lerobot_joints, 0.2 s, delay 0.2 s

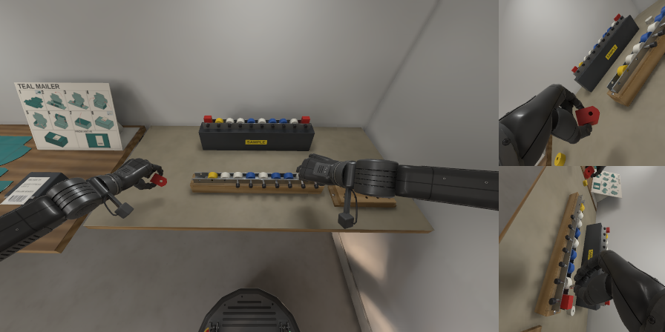R joints 103 64 -116 131 37 -41 16, 449 -195 145, 53 -23 -82, 41 91 2, 6, tips 15 35 124, 24 54 125, 6 58 125, -10 42 56, -22 42 51. L joints 8 76 -22 120 40 -25 25, 470 315 115, 44 -7 -90, -80 43 -42, 16, tips 15 -25 124, 16 -66 125, 6 -45 63, -10 -43 56, -22 -42 51. Torso joints 295. Base. Head 0 45. Camera 91 0 585, 68 0 -73, 0 -100 0
{"right_j1.pos": 102.7, "right_j2.pos": 64.0, "right_j3.pos": -116.0, "right_j4.pos": 130.6, "right_j5.pos": 36.6, "right_j6.pos": -41.2, "right_j7.pos": 15.7, "right_grip.pos": 6, "right_thumb_x.pos": 15.3, "right_thumb_y.pos": 34.8, "right_thumb_z.pos": 123.9, "right_index_x.pos": 24.1, "right_index_y.pos": 54.4, "right_index_z.pos": 124.9, "right_middle_x.pos": 6.5, "right_middle_y.pos": 57.5, "right_middle_z.pos": 125.2, "right_ring_x.pos": -10.4, "right_ring_y.pos": 42.3, "right_ring_z.pos": 56.1, "right_little_x.pos": -21.9, "right_little_y.pos": 41.9, "right_little_z.pos": 51.0, "left_j1.pos": 8.4, "left_j2.pos": 75.8, "left_j3.pos": -22.4, "left_j4.pos": 119.5, "left_j5.pos": 39.7, "left_j6.pos": -24.8, "left_j7.pos": 25.3, "left_grip.pos": 16, "left_thumb_x.pos": 15.0, "left_thumb_y.pos": -25.1, "left_thumb_z.pos": 124.4, "left_index_x.pos": 15.8, "left_index_y.pos": -66.2, "left_index_z.pos": 125.4, "left_middle_x.pos": 6.2, "left_middle_y.pos": -45.2, "left_middle_z.pos": 62.5, "left_ring_x.pos": -10.3, "left_ring_y.pos": -43.1, "left_ring_z.pos": 55.7, "left_little_x.pos": -21.8, "left_little_y.pos": -41.6, "left_little_z.pos": 50.9, "t1.pos": 294.9, "forward.pos": 0.0, "left.pos": 0.0, "turn_left.pos": 0.0, "pan.pos": -0.1, "tilt.pos": 44.9}

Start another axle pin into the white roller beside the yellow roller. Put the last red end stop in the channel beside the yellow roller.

{"right_j1.pos": 90.8, "right_j2.pos": 43.9, "right_j3.pos": -114.3, "right_j4.pos": 135.5, "right_j5.pos": 7.6, "right_j6.pos": -61.5, "right_j7.pos": 22.5, "right_grip.pos": 0, "right_thumb_x.pos": 15.7, "right_thumb_y.pos": 45.0, "right_thumb_z.pos": 120.4, "right_index_x.pos": 22.7, "right_index_y.pos": 49.2, "right_index_z.pos": 122.8, "right_middle_x.pos": 6.1, "right_middle_y.pos": 51.7, "right_middle_z.pos": 122.8, "right_ring_x.pos": -10.6, "right_ring_y.pos": 42.5, "right_ring_z.pos": 56.0, "right_little_x.pos": -21.2, "right_little_y.pos": 41.0, "right_little_z.pos": 51.4, "left_j1.pos": 35.0, "left_j2.pos": 69.9, "left_j3.pos": -44.4, "left_j4.pos": 116.6, "left_j5.pos": 60.4, "left_j6.pos": -27.7, "left_j7.pos": -19.6, "left_grip.pos": 0, "left_thumb_x.pos": 16.9, "left_thumb_y.pos": -44.5, "left_thumb_z.pos": 118.5, "left_index_x.pos": 18.3, "left_index_y.pos": -47.3, "left_index_z.pos": 119.4, "left_middle_x.pos": 6.2, "left_middle_y.pos": -44.6, "left_middle_z.pos": 62.4, "left_ring_x.pos": -10.7, "left_ring_y.pos": -43.7, "left_ring_z.pos": 55.3, "left_little_x.pos": -21.4, "left_little_y.pos": -41.5, "left_little_z.pos": 50.9, "t1.pos": 295.4, "forward.pos": -0.1, "left.pos": 0.1, "turn_left.pos": 0.0, "pan.pos": -0.1, "tilt.pos": 44.9}
